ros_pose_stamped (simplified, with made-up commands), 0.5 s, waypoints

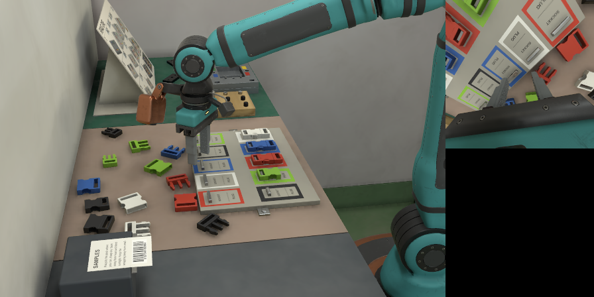R 581 -160 57, 0 0 -100, 63 78 0, 48. Camera 756 857 614, -20 -86 -47, -97 23 -1
pose: {position: {x: 0.5806, y: -0.1601, z: 0.0569}, orientation: {x: -0.335, y: -0.942, z: 0.001, w: 0.002}}
gripper: {position: 0.0485}

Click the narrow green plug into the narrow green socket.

pose: {position: {x: 0.7246, y: -0.2293, z: 0.0563}, orientation: {x: -0.593, y: -0.805, z: 0.001, w: -0.001}}
